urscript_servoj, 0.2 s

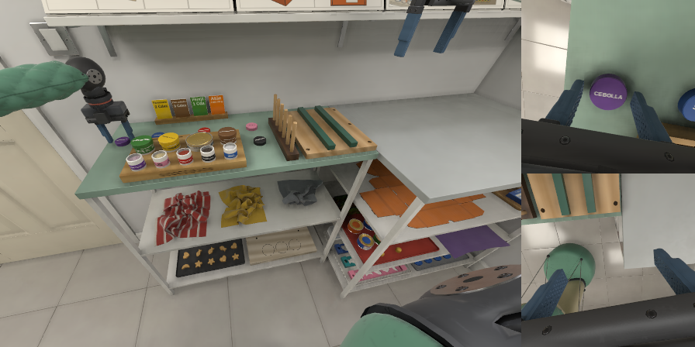R joints 16 119 5 115 124 -96 24, 505 -542 309, 0 0 -100, 0 -100 0, 110. L joints 99 41 -98 88 97 -87 39, 876 229 21, 0 -1 -100, -14 -99 0, 60. Torso joints 481. Base. Camera 139 -30 397, 70 -25 -67, -34 -94 0
servoj([0.2799, 2.0695, 0.0841, 2.0106, 2.1717, -1.6840, 0.4255]) # right
rq_move(0) # right
servoj([1.7348, 0.7155, -1.7138, 1.5408, 1.6912, -1.5263, 0.6740]) # left
rq_move(115) # left
set_torso([0.481])
set_base([0.000, 0.000, 0.0000])

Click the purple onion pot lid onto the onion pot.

servoj([0.2812, 2.0687, 0.0830, 2.0108, 2.1711, -1.6843, 0.4254]) # right
servoj([1.7271, 0.7151, -1.7145, 1.5418, 1.6852, -1.5206, 0.6752]) # left
set_base([0.000, 0.000, -0.0002])
